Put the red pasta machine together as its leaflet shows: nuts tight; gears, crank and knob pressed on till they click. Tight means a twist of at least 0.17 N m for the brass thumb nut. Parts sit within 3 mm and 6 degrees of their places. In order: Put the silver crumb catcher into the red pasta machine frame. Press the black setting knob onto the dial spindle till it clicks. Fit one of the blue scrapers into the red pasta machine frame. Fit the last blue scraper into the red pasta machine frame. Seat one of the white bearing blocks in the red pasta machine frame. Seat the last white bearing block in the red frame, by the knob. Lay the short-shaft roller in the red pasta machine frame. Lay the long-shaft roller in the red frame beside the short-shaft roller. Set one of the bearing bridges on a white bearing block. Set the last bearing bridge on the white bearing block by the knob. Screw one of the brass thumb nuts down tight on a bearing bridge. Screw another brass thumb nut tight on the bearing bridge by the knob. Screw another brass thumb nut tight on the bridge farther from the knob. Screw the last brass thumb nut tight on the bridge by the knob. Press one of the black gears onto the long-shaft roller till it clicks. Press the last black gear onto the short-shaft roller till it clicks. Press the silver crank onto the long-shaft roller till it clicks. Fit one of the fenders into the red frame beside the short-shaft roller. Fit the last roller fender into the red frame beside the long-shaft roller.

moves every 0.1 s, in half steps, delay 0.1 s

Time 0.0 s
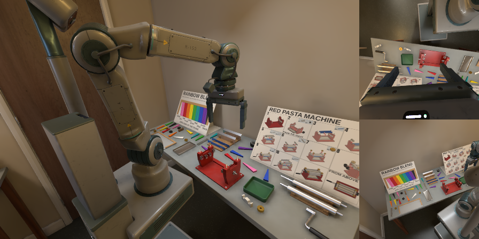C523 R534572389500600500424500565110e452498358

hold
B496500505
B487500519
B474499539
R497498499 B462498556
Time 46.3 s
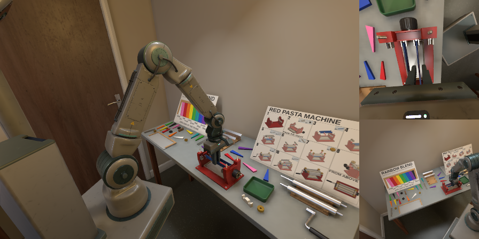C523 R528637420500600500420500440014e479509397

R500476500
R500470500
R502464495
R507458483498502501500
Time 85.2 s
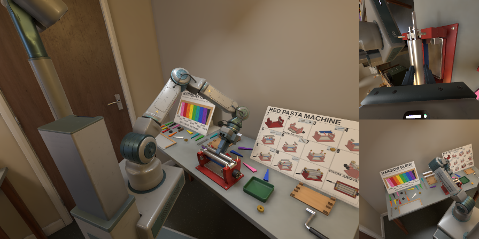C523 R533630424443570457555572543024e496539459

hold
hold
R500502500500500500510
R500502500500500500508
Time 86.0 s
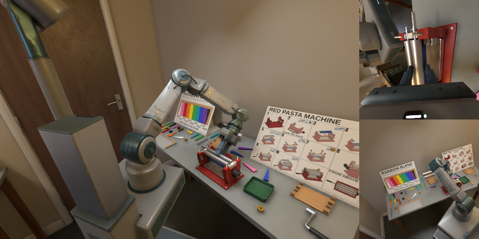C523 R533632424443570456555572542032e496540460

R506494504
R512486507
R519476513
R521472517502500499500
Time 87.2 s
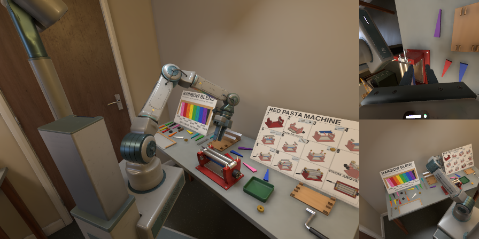C523 R535625454460586469568550553032e482532462

R461538632528500465540
R457546629528500465538e423494519
R457556620527500467500e429506523
R462564607524500471500
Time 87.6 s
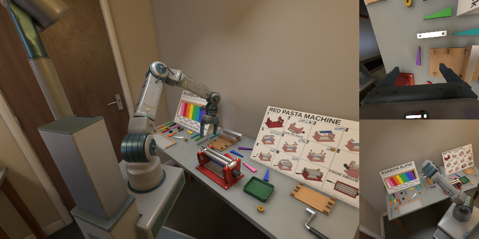C523 R528631478480597484576525560107e467528465

R474562576517498479500
R485552547511498486500
R494532520506500493500
R499514507
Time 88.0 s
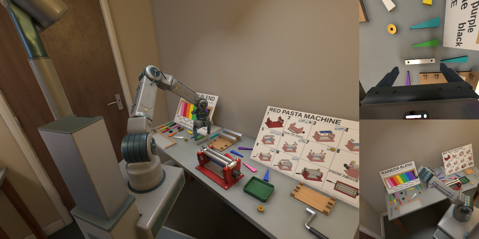C523 R520644498499600499578502562110e458532469

R500504500
hold
hold
hold
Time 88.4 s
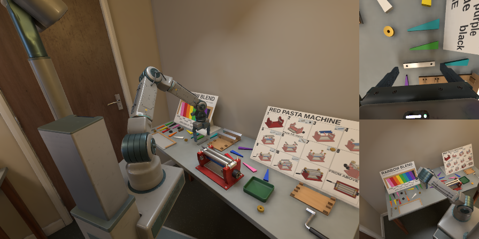C523 R520646499500600500579500562110e458533470

R500506500
R502516499
R502528499
R502532499
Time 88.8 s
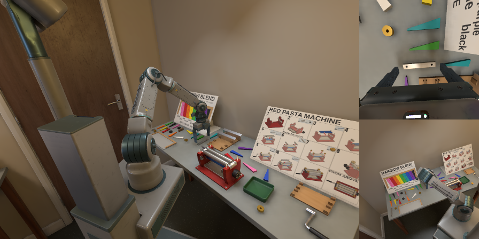C523 R520648499500600500579500562110e459534470

R499528498
R500518500
R500508500
hold
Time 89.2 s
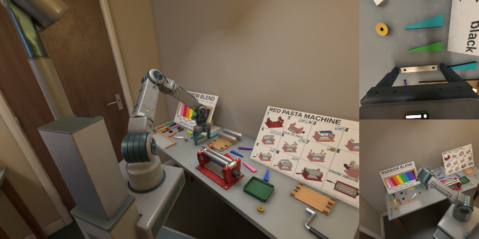C523 R520653499500600500579500562110e460536472

hold
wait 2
R500500500500500500460
R500500500500500500460
R500500500500500500460
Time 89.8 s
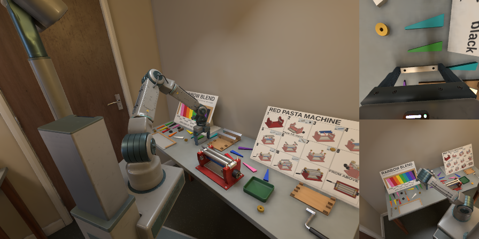C523 R520653499500600500579500562097e460537472

R500500500500500500490
R502492499500500500490
R502478499500500500490
R500464496
R498460487
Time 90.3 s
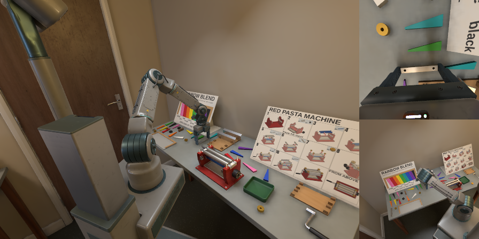C523 R520652499500600500579500562097e460536472

R498450468
R497432442
R497420415
R496420398500502500500e480426430
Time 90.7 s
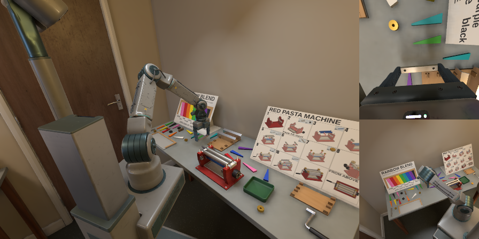C523 R520641493500600500579500562097e458527465

R495428387
R493436382498502501500
R493442377
R494450376498502501500
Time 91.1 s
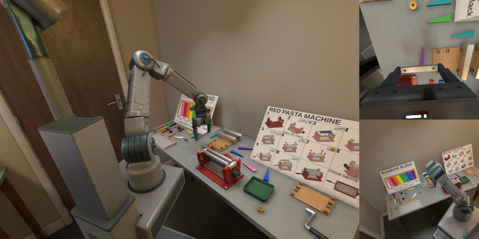C523 R519628474500600501579499561097e454512449

R495464378
R495482387
R496500413
R497510448
